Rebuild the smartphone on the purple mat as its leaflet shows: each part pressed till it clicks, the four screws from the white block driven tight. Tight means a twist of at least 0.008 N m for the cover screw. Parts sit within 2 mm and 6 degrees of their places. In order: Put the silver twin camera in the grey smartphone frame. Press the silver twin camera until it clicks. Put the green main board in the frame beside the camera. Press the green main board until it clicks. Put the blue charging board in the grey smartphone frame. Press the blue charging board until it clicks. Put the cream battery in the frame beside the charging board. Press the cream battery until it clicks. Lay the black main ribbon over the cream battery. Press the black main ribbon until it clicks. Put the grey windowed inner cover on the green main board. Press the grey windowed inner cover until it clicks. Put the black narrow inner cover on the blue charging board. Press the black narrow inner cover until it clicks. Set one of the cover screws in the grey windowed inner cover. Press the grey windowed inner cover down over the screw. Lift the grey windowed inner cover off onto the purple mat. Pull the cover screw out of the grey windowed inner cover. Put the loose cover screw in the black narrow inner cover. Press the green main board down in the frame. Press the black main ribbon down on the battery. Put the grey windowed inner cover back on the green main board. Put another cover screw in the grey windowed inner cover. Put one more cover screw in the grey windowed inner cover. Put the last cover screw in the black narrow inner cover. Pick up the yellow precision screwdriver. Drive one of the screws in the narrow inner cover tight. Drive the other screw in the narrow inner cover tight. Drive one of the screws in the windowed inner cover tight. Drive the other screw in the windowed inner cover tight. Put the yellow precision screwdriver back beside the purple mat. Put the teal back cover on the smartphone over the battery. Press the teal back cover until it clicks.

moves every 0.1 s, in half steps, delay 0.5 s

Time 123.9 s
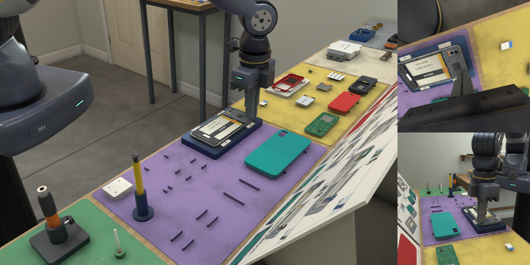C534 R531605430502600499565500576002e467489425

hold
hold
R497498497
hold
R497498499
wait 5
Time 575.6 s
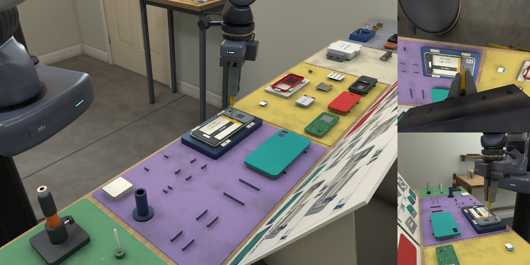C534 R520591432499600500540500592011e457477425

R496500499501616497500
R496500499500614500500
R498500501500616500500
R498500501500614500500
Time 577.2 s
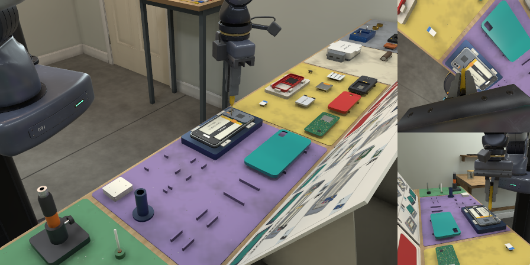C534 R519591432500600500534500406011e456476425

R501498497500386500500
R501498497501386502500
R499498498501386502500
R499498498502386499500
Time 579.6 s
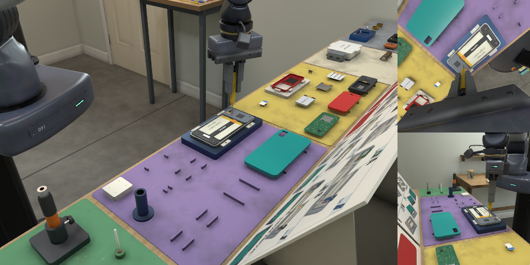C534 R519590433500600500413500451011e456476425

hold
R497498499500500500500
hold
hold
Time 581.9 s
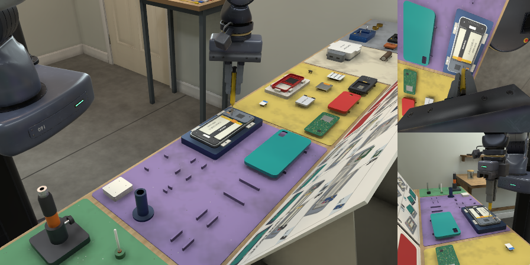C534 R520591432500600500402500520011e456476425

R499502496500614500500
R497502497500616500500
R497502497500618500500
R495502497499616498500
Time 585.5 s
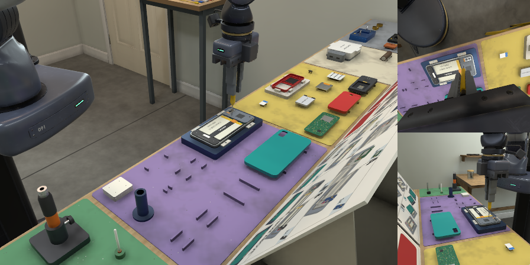C534 R520590431500600500553500585011e456476425

hold
R497498499
hold
hold
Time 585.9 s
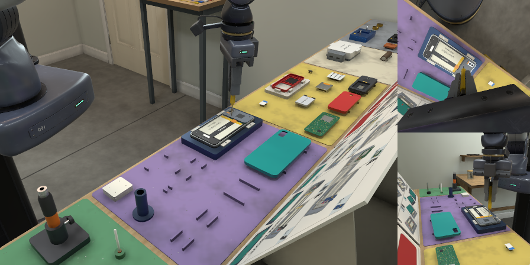C534 R520590432500600500476500597011e456476425

R498498501
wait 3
R497500499
R497502499
R497502499
hold
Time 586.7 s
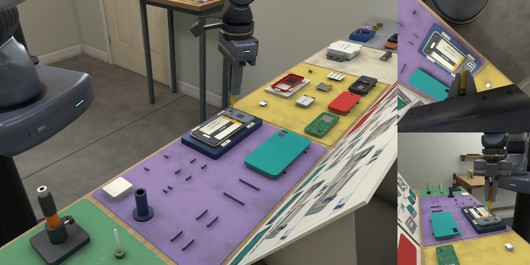C534 R520590432500600500472500596011e456476425

hold
R497502497500548500500
R497502497500596500500
R497502497500614500500
R497502497500616500500
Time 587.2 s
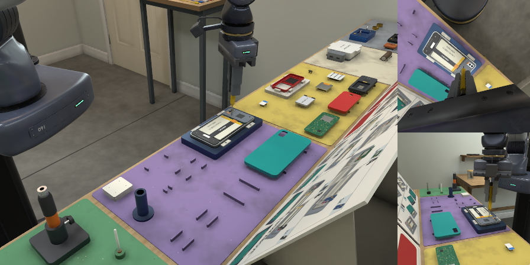C534 R520591432500600500472500596011e456477425

R497502497500616500500
R495502497500618500500
R495502497500616500500
R496502499500618500500
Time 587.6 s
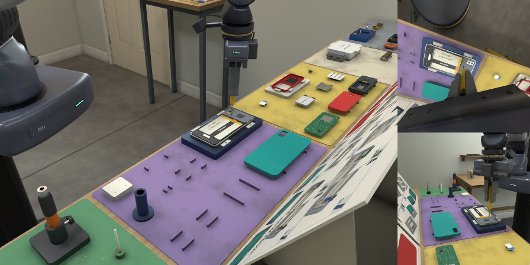C534 R520591432500600500518500598011e456477425

R496502499500618500500
R496502499499616498500
R496502499499614498500
R496502501500614500500
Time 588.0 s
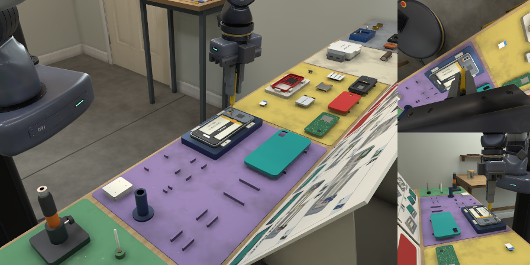C534 R520591431500600500587500549011e456477425

R496502501500616500500
R496502501500608500500
R496502501500566500500
hold
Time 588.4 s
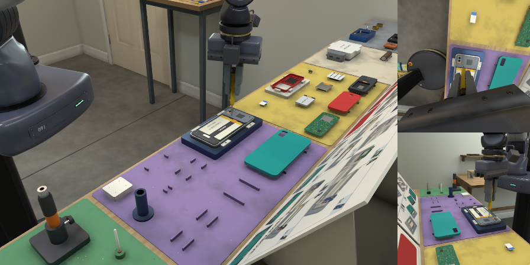C534 R519591431500600500593500464011e456476425

R497502499500504500500
hold
hold
R497498499
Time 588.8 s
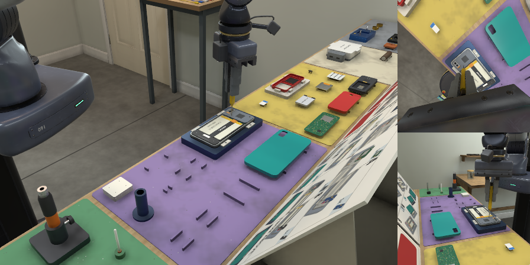C534 R519591432500600500538500408011e456476425

R497496499500490500500
R499496498500450500500
R499496498500408500500
R499498496500388500500
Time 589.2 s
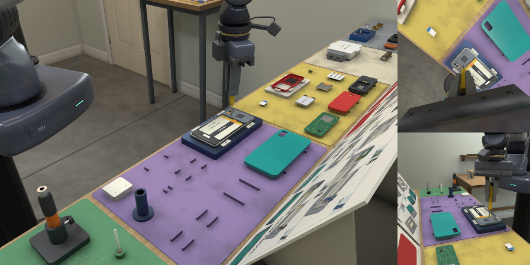C534 R519591432500600500534500406011e456476425

R499498496500386500500
R499498498501386502500
R499498498501386502500
R501498497500384500500
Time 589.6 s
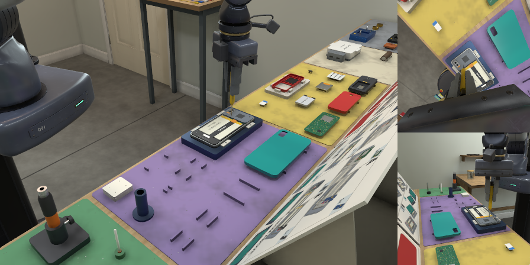C534 R519590432500600500557500418011e455476425

R502498499502386499500
R500498500500386500500
R500500500500384500500
R498498501500386500500
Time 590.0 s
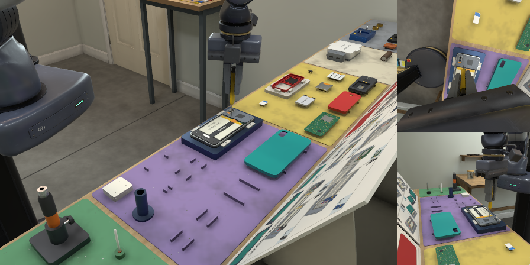C534 R519590432499600500600501491011e456476425

R498498501500384500500
R499498503500386500500
R499498503500394500500
R498498501500432500500
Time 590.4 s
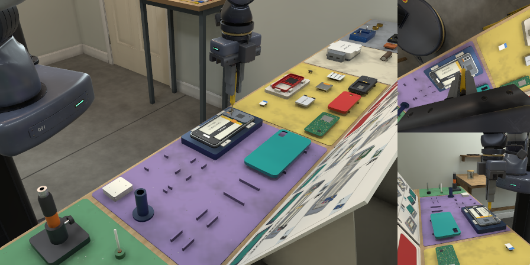C534 R520590431500600500570500571011e456476425

R497498499500476500500
hold
hold
R499498498
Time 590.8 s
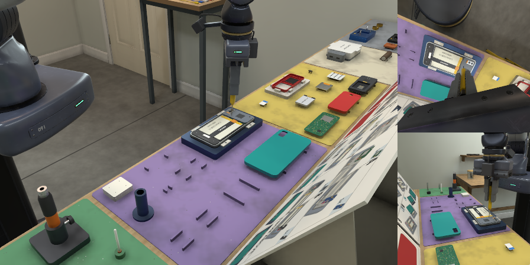C534 R520590432500600500491500600011e456476425

hold
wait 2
R497502499
hold
R497502499
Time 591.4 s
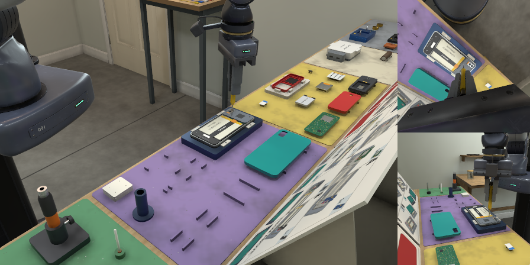C534 R520590432500600500471500596011e456476425

hold
hold
R499502496500548500500
R499502496500598500500
R497502497500614500500
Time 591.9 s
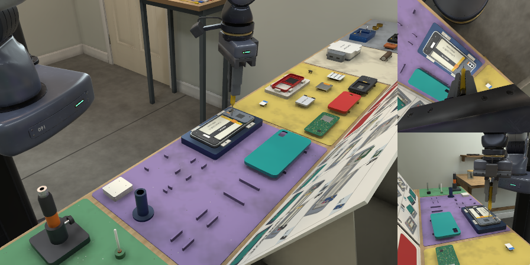C534 R520591432500600500472500596011e456477425

R497502497500616500500
R495502497500614500500
R495502497499618498500
R495502497499618498500
R496502499500618500500
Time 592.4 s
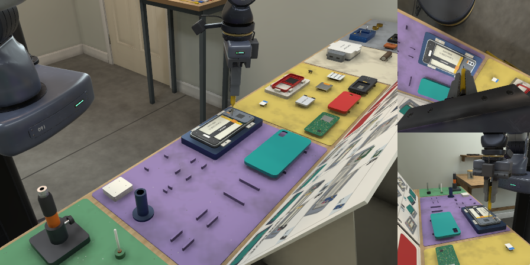C534 R520591432500600500507500600011e457477425

R496502499502614499500
R494502500502616499500
R494502500500616500500
R496502501500618500500
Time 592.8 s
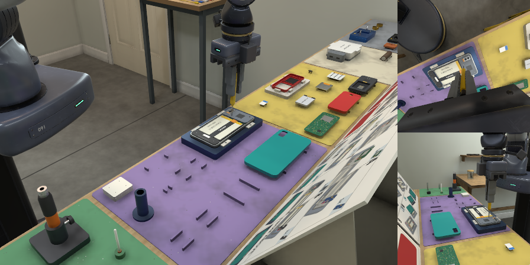C534 R520591431500600500581500559011e456476425

R496502501500616500500
R496502501500608500500
R496502501500568500500
R498502501500522500500
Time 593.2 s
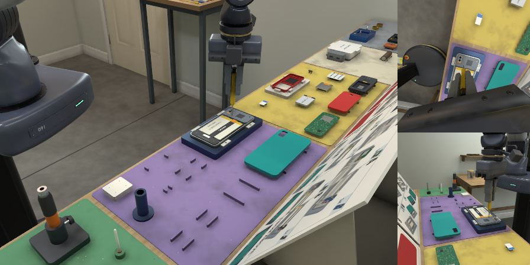C534 R519591431500600500597500475011e456476425

R497502499500504500500
hold
hold
hold
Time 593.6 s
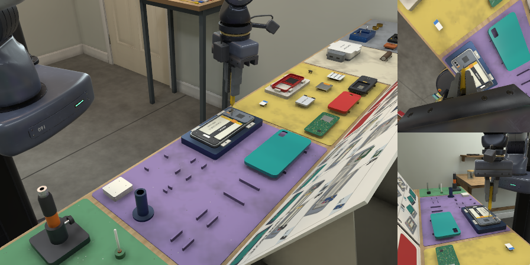C534 R519591432500600500544500410011e456476425

hold
hold
hold
hold
